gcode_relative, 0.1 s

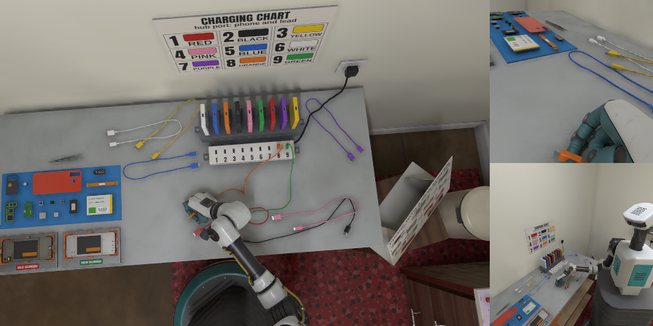R 458 -213 820, -2 50 -87, 100 8 3, 0, tips 18 36 106, 19 53 108, 7 45 63, -10 42 56, -22 42 51. Base. Camera 311 -343 2091, 14 -9 -99, -61 -79 -1

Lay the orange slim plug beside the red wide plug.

G91 G1 X0.2 Y-1.5 Z0.2
